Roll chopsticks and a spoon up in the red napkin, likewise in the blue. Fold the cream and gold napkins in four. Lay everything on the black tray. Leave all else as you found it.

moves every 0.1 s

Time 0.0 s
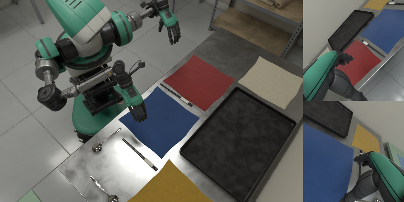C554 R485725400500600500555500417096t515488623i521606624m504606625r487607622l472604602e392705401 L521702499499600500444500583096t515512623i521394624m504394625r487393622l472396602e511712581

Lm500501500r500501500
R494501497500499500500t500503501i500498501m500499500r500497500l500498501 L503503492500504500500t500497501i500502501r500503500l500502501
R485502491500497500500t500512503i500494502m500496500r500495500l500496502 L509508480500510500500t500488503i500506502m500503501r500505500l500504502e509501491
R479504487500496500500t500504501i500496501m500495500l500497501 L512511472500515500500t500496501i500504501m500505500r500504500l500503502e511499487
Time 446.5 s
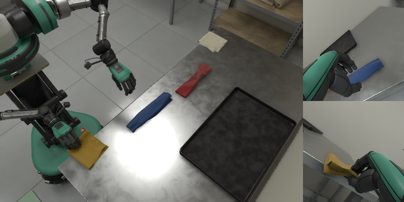C554 R413754369552571452552429452003t516539623i521556625m504557625r487555622l472558609e290727393 L470717421513599489428517567033t515477624i521429625m504429625r487429622l472427610e434666527

R499500501t499498502i500498501m500497501r500494500l500495500
Rt500502501i500496500m500495500r500494499l500495500
R500500500t500504500i500494500m500495500r500495499l501495500
Rt500505500i500494500m500495500l501495500
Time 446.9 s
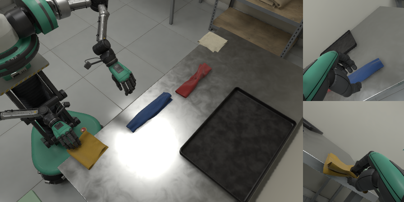C554 R413754370552571452552429452001t515538625i521553626m504553626r487548621l472551609e290727393 L470717421513599489428517567033t515477624i521429625m504429625r487429622l472427610e434666527

Rt500507500i500493499m500494500
Rt500507499m500494499
Rt501516495i499490497m500495497
Rt503528489i498485494m500492495
Rt504535484i498481492m501490494
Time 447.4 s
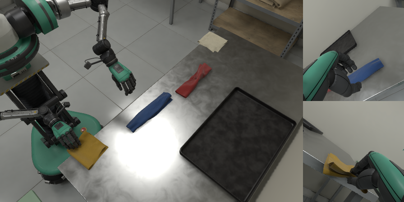C554 R413754369552571452552429452000t514538626i520552626m503552627r487547621l473548609e290727393 L470717421513599489428517567033t515477624i521429625m504429625r487429622l472427610e434666527

hold
hold
hold
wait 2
R500496500
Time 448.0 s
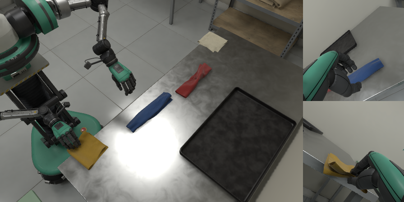C554 R413754369552571452552429452000t514538626i520551626m504552627r487547621l473548609e290727393 L470717421513599489428517567033t515477624i521429625m504429625r487429622l472427610e434666527

R500492500
R501490499
R501490499
R502488499
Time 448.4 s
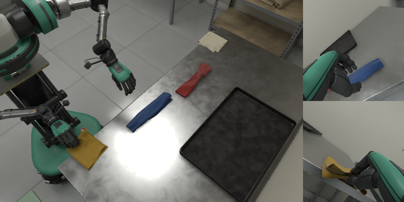C554 R413750369552571452552429452000t514538626i520551626m505552627r487547621l473548609e290727393 L470717421513599489428517567033t515477624i521429625m504429625r487429622l472427610e434666527

R502487498500500501500
R504484497501500501500
R505483496502500502500
R505482495502500502500
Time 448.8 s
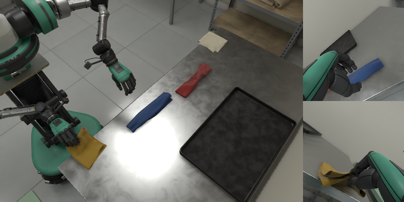C554 R415743368550573453553431450000t514538626i520551626m505552627r487547621l473548609e292727393 L470717421513599489428517567033t515477624i521429625m504429625r487429622l472427610e434666527

R505483495502500502500
R504489496
R502495498
hold
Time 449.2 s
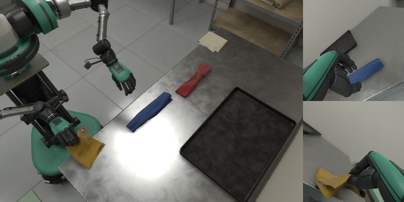C554 R416739366549574454554433450000t514538626i520551626m505552627r487547621l473548609e294727393 L470717421513599489428517567033t515477624i521429625m504429625r487429622l472427610e434666527

hold
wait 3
R503490496502500502500 L502499495t500501500i500499500m500499500r500499500l500499500
R507481493504500504500 L504499490t500502500i500498500m500498500r500498500l500498500
R509477491505500505500e517499490 L506499488
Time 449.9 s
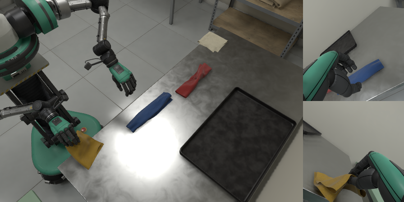C554 R417735365547577456556436448000t514538626i520551626m505552627r487547621l473548609e296727392 L470717419513599489428517567034t515478624i521428625m504429625r487428622l472426610e434669525

R509478490504500505500e518498483 L506499489t500502500i500498500m500498500r500498500l500498500
R508479488504500505500e518497482 L505498489
R508481488504500504500e519496481 L504498488t500502500i500499500m500498500r501498500l500498500
R508480487504500504500e519495482 L504498488i500499500
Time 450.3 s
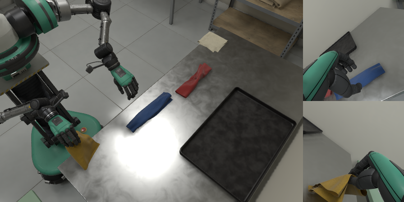C554 R421727360541582461560443444000t514538626i520551626m505552627r487547621l473548609e304726385 L473716414512599489428517567038t514480624i521426625m504426625r487426622l472424610e436675520

R507481485504500505500e519494480 L505499488t501502500i500498500m500498500l500498500
R507481482505500505500e519493481 L505498489r500499500
R506482480505500505500 L505498489t500502500r500499500
R505482479504500504500 L505498488t500501500i500499500m500499500e505503488
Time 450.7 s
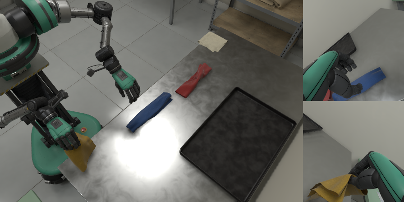C554 R424719353535588467564452440000t514538626i520551626m505552627r487547621l473548609e313723377 L475716409512599489428517567042t515482624i521425625m504424625r488424622l472422610e438679515

R504484479504499504500 L504498488t500502500i500499500m500499500r500498500l500498500e504504488
R503487477503500503500 L505498489t500501500i500499500m500499500
R504490476 L504499488t500502500i500498500m500498500r500498500
R504493475501500501500 L504499488
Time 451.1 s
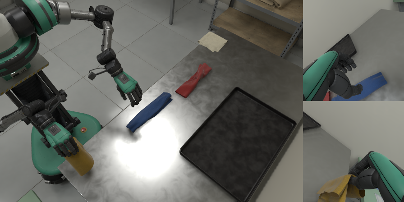C554 R426714343531590471566457438000t514538626i520551626m505552627r487547621l473548609e318720372 L477716404512599489428517567045t515483624i521423625m504423625r488422622l472420610e439681509

R504494473 L505498489t500502500i500498500m500498500r500498500l501498500
R504495472 L505498489
R504496471 L504499488t500502500i500499500m500499500
R504496469499500499500 L505498488t500501500i500499500m500499500
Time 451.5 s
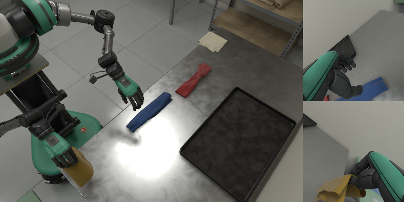C554 R428712331531591472567458438000t514538626i520551626m505552627r487547621l473548609e320717367 L479715399512599489428517567049t515485624i521421625m504421625r488421622l473418610e440683504

R504497467 L505498489t500502500i500498500m500498500r500498500l500499500
R503498465 L505499489t500501500m500499500
R503498467 L504499489r500499500
R502498480 L502499493
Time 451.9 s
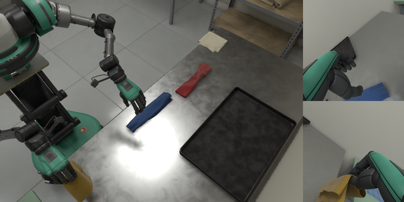C554 R429711317531591471567458439000t514538626i520551626m505552627r487547621l473548609e322713362 L481715394512599489428517567052t515486624i521420625m504420625r488419622l473418610e441685498

hold
R499499500
L500499501499500500500
hold
